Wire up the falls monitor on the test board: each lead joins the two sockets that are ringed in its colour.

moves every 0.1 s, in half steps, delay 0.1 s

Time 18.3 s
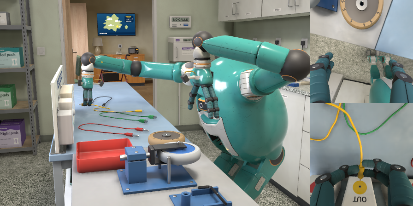C512 R412588657492600497534500406005t500488629i512509630m488510631e473545707 L540566530500600500458500591126t500575645i512426647m488426647e602523492

R490500497
R488500499
R488500499
R490500497
R490500497
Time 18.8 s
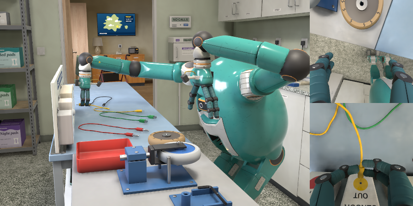C512 R409588657492600497534500406005t500488629i512509630m488510631e472546704 L540566530500600500458500591126t500575645i512426647m488426647e602523492

R490500497
R488500499
R488500499
R488500499
R487500498
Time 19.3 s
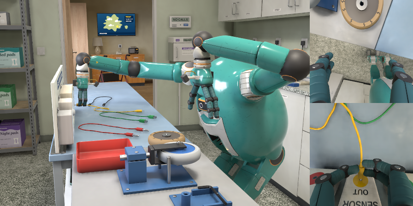C512 R407588656492600497534500406005t500488629i512509630m488510631e471546701 L540566530500600500458500591126t500575645i512426647m488426647e602523492

R487500498
R487500498
R484500498
R482500497
R482500497
